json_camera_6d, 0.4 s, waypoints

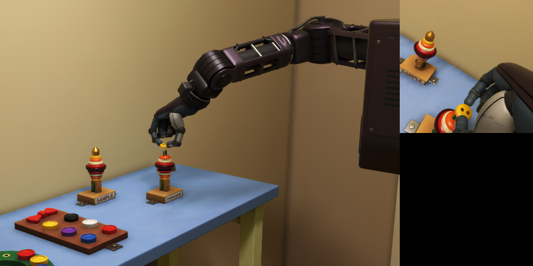R -75 31 1292, -14 99 8, -76 -16 63, 7, tips 15 25 90, 15 52 92, 6 37 57, -8 35 50, -18 34 46. Camera 424, 2 -98 -22
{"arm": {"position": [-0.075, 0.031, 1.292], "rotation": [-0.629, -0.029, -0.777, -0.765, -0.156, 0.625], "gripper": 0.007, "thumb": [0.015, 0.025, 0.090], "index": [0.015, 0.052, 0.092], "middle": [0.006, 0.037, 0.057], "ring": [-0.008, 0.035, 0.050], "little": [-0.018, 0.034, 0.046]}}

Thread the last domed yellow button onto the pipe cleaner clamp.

{"arm": {"position": [-0.075, 0.035, 1.292], "rotation": [-0.629, -0.030, -0.777, -0.765, -0.157, 0.625], "gripper": 0.000, "thumb": [0.015, 0.028, 0.089], "index": [0.015, 0.050, 0.090], "middle": [0.006, 0.037, 0.057], "ring": [-0.008, 0.035, 0.050], "little": [-0.018, 0.034, 0.046]}}
